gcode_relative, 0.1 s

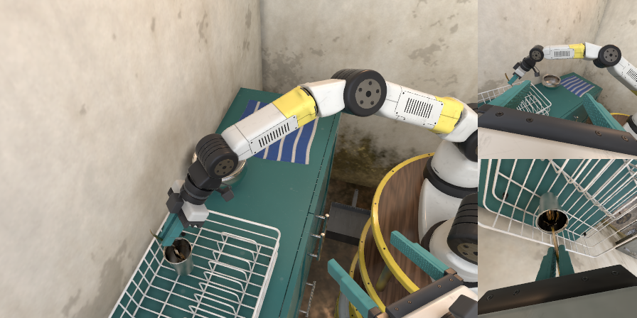R 761 354 194, 42 45 -79, -73 68 0, 9. L 328 390 430, 69 -67 -29, -71 -70 -8, 110. Camera 388 698 963, 28 -61 -74, -94 -34 -7

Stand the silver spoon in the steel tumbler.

T1 G91 G1 X-0.3 Y-0.5 Z-9.9 A0.0 B0.0 C0.0 S0.0
